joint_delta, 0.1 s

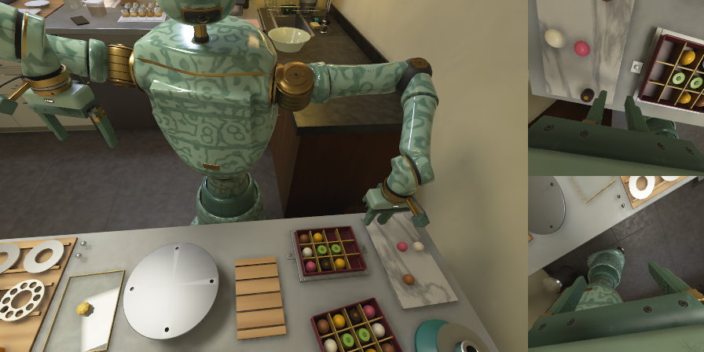R joints 136 52 -94 127 -97 119 -144, 343 -200 284, 0 1 -100, 0 -100 -1, 110. L joints 72 108 -78 119 -115 88 1, 295 520 69, 0 -1 -100, 26 -96 1, 33. Torso joints 289. Base. Camera 707 243 659, -66 -7 -75, -16 99 4

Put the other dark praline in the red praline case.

R500500499500499500500500 L505552467471530469427500 B500500500
